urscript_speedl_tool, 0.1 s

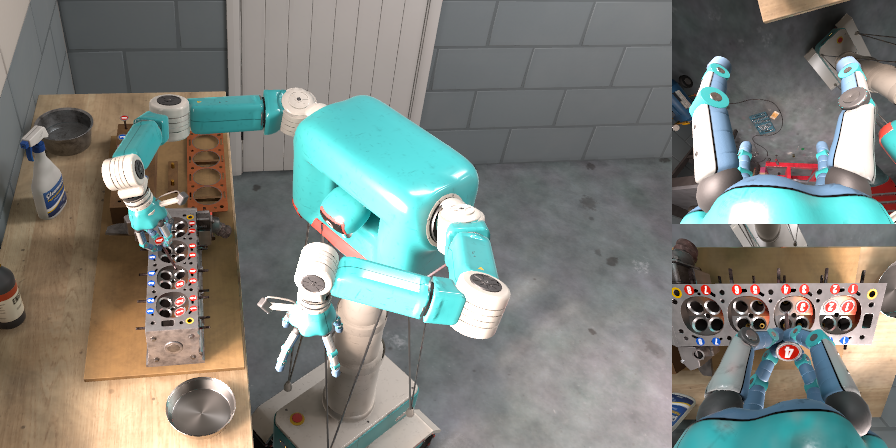R -302 1204 1213, 30 95 4, -57 21 -80, 11, tips 0 -9 122, 7 0 122, 0 15 122, -7 0 122. L 37 1130 878, 0 100 0, -66 0 75, 126, tips 0 73 123, 73 0 123, 0 -73 123, -73 0 123. Base. Camera 1441, 5 68 73, 100 -8 0

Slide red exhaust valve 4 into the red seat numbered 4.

speedl(in_tool([0.011, -0.005, 0.104, 0.00, 0.00, 0.00]), a=5) # right
rq_move(240) # right
set_thumb([0.000, 0.000, 0.000]) # right
set_index([0.000, 0.000, 0.000]) # right
set_middle([0.000, 0.000, 0.000]) # right
set_ring([0.000, 0.000, 0.000]) # right
speedl(in_tool([0.000, 0.000, 0.000, 0.00, 0.00, 0.00]), a=5) # left
rq_move(0) # left
set_thumb([0.000, 0.000, 0.000]) # left
set_index([0.000, 0.000, 0.000]) # left
set_middle([0.000, 0.000, 0.000]) # left
set_ring([0.000, 0.000, 0.000]) # left
set_base([0.000, 0.000, 0.00])
